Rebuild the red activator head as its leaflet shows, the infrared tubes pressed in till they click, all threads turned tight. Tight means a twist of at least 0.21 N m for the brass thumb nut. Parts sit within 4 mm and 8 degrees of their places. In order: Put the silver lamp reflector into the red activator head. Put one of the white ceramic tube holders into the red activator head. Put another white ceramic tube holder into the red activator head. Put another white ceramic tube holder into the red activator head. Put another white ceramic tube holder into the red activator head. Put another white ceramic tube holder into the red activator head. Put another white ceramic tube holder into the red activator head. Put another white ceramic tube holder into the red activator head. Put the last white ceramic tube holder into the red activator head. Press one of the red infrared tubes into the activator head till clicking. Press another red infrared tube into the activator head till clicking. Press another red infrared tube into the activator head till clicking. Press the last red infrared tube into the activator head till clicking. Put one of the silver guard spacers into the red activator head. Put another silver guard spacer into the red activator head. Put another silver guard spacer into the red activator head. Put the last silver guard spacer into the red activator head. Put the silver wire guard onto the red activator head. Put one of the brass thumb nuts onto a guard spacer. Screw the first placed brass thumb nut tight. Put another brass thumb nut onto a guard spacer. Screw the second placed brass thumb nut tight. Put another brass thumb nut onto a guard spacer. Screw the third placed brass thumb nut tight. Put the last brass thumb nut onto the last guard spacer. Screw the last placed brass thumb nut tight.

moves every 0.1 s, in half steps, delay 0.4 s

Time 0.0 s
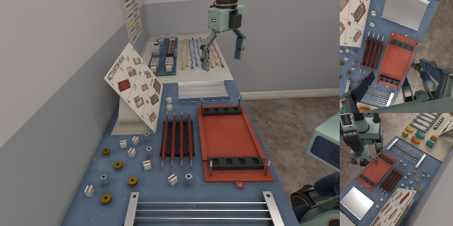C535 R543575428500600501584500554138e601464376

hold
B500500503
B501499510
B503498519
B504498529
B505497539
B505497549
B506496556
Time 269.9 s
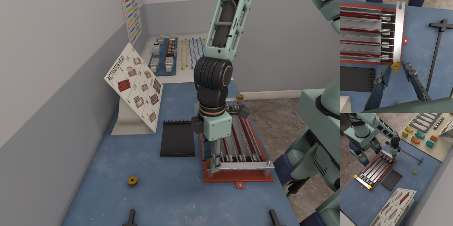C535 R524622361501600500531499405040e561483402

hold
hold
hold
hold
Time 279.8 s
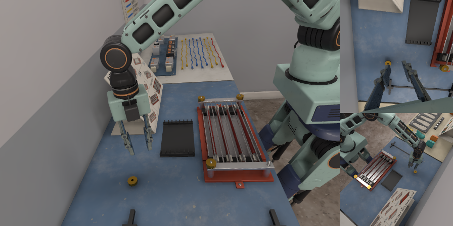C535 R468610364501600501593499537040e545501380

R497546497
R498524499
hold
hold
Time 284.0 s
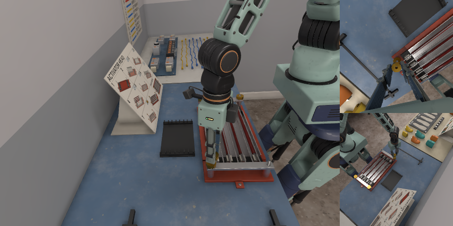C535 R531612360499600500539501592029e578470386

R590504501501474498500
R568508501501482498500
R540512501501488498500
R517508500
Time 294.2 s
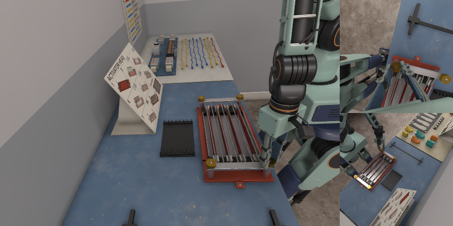C535 R566622359501600500404501472029e574470391

R498498499502610501500
R496498499502608501500
R496498499502610501500
R496498499504610501500
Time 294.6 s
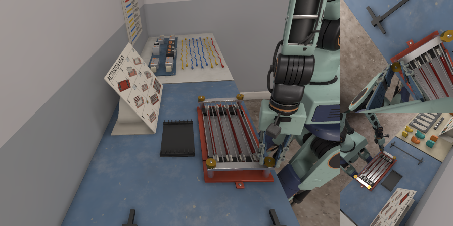C535 R567622359502600499415502553029e579470387

R496498499504608501500
R496498499504610501500
R496498500504610501500
R496498500502608501500
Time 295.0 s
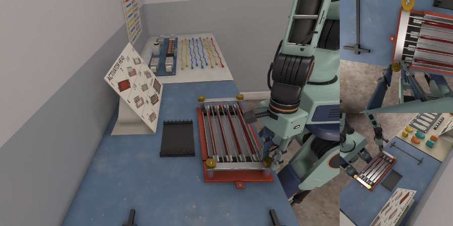C535 R567622359502600499471502596029e583469384

R496498500502610501500
R496498500504610500500
R496498500504610500500
R496498500504610500500
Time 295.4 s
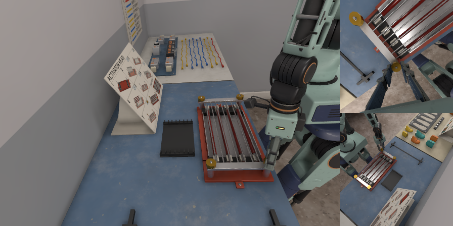C535 R567622359501600498560501580029e589469380

R496498500503608499500
R496498500502610501500
R497498501502610501500
R497498501502608501500
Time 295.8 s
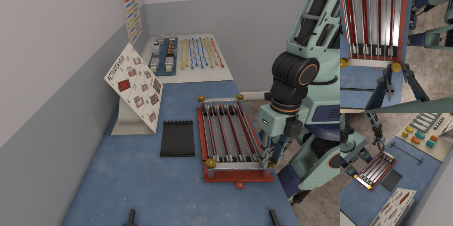C535 R567622359500600499599500510029e594470374

R497498501503608499500
R497498501503604499500
R497498501502564501500
hold
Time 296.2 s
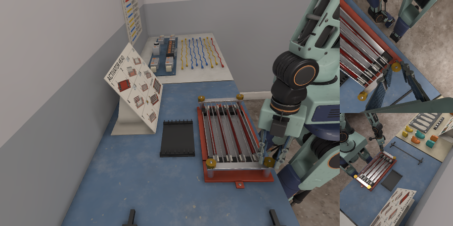C535 R567622359500600499575499433029e600471369

R498496499502502501500
hold
hold
R497496501502498501511
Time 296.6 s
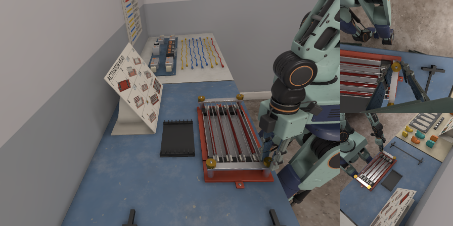C535 R566622359501600499534499406029e604473366

hold
hold
hold
R502502501500492500500
R500502500500454500500
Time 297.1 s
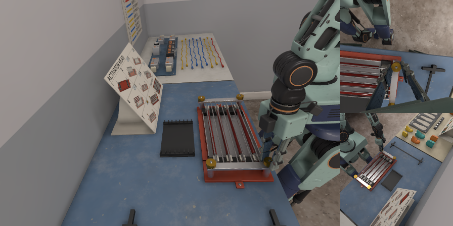C535 R566622359501600500533499406031e604473366

R502502501500412500500
R500500500500394500500
R500500500498390499500
R500500500498388499500
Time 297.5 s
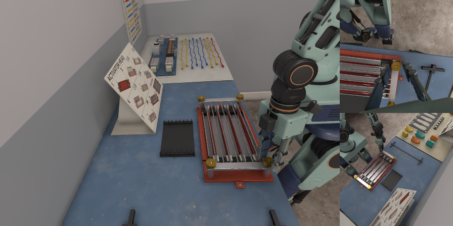C535 R566622359501600500540500408040e603473367

R500500500498392499500
R500500500498392499500
R500498500498392499500
R500498500498390499500
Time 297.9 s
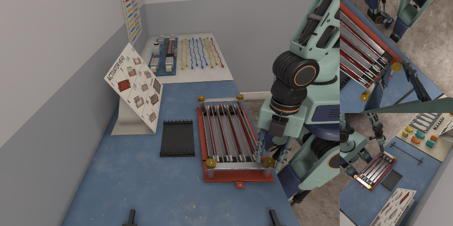C535 R566622359500600500593500464040e597471372

R502500501498392499500
R500500500498390499500
R500500500498392499500
R500500500498390499500
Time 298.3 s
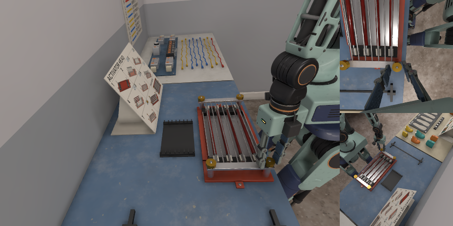C535 R566622359501600499589500545040e592469377

R500500500498390499500
R500500500498390499500
R500500500498392499500
R500500500498394499500
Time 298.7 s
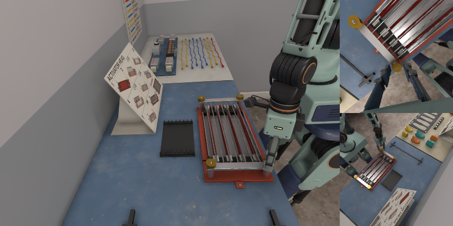C535 R566622359501600499537500593040e588469380

R500500500498392499500
R500500500498392499500
R500500500498390499500
R500500500498390499500
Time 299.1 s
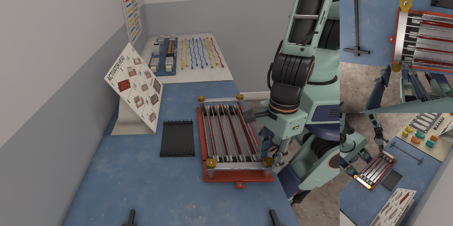C535 R566622359502600499456501590040e583469384

R500500500497392501500
R500500500497392501500
R502500501498392499500
R499500502500392500500
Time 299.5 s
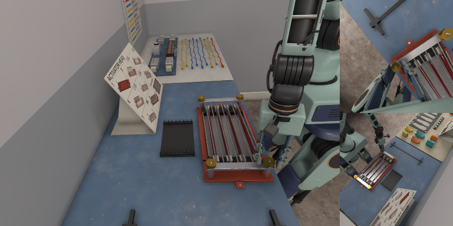C535 R566622359502600500404502527040e578470388

R500500500498390499500
R500500500498392499500
R500500500498392499500
R500500500498392499500
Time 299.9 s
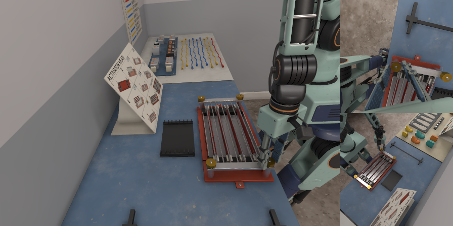C535 R566622359501600500421501439040e571471394

R500500500498392499500
R500500500498392499500
R500500500497390501500
R500500500497392501500
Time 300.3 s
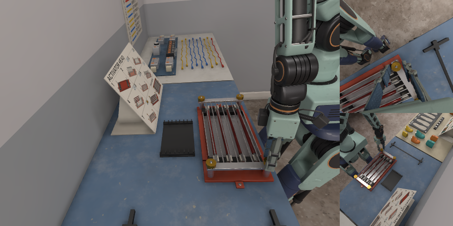C535 R566622359501600501482501402040e567473398

R502502501498400499500
R500502500500438500500
R500500500500478500500
hold
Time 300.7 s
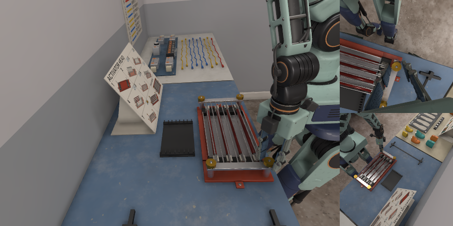C535 R566621359500600500568500427040e559477405

R499500502500500500480
hold
R500500500
hold
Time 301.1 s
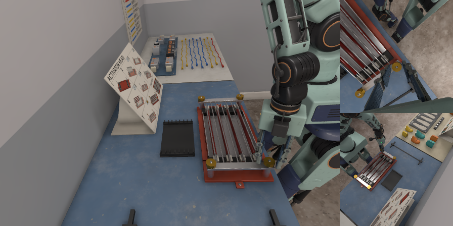C535 R566622359500600500590500457040e556479407

hold
hold
hold
hold
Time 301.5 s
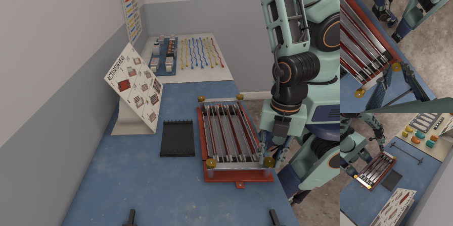C535 R566622359500600500591500458029e556479407

R497500501500548500500
R497500501502594501500
R497500501502610501500
R497500501502612501500
R497500501503610499500
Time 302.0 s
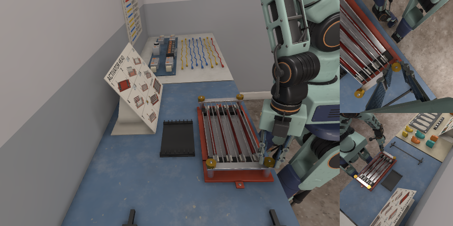C535 R566622359500600500584499446029e557478407

R497500501503612499500
R498500499504612501500
R498500499504610501500
R498500499504610500500
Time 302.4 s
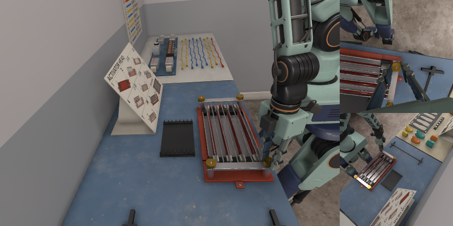C535 R566622359501600500517499401029e564474401

R498500499504612500500
R498498499504612500500
R498498499504610500500
R498498499504612500500
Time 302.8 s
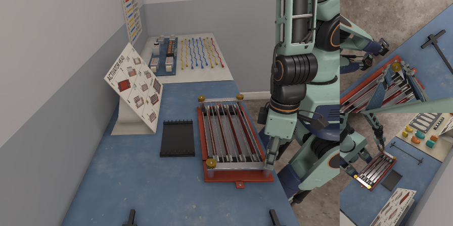C535 R566622359501600499439500421029e570472396

R498498499503610499500
R498498499502610501500
R498498499502610501500
R498498499503610499500
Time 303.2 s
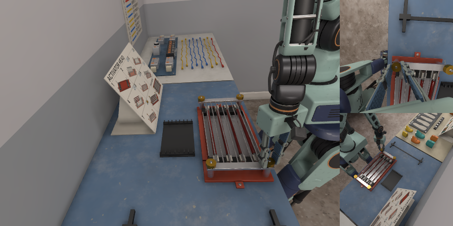C535 R566622359502600500400502492029e575470390

R498498499503610499500
R498498499502610501500
R498498499502612501500
R498498499504610501500
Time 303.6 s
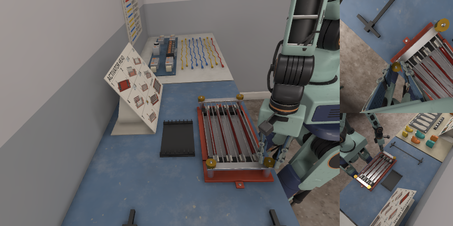C535 R567622359502600499427502568029e580469386

R496498499504610501500
R496498499502610501500
R496498500502608501500
R496498500504608501500
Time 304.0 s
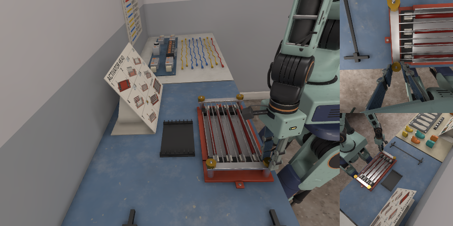C535 R567622359502600499491501600029e583469384

R496498500504610501500
R496498500504610501500
R496498500502608501500
R496498500502608501500
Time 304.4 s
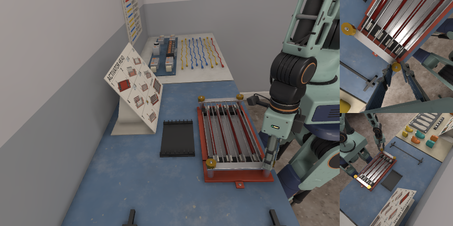C535 R567622359501600499575500566029e590469378

R496498500502610501500
R496498500503610499500
R496498500503610499500
R496498500504610501500
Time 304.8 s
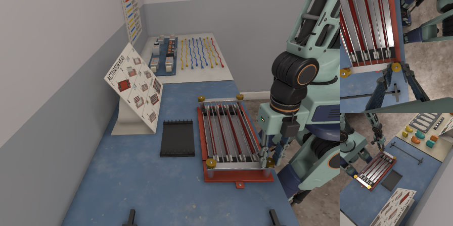C535 R567622359500600499599499489029e595470373

R496498500504602501500
R496498500502564501500
R496498500501522503500
hold
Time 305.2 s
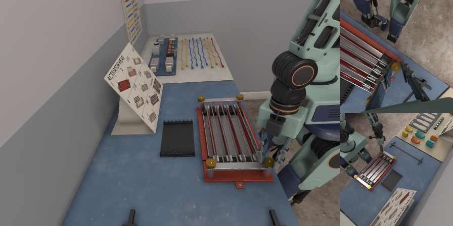C535 R567622359501600500559499419029e602472368

hold
R496498500502500501511
hold
hold
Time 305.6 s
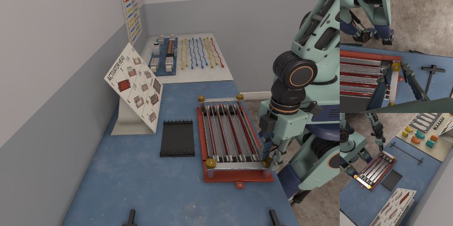C535 R567622359501600500533500406029e604473366

R502500501499498502500
R502500501499490502500
R502500501500452500500
R502500501500412500500
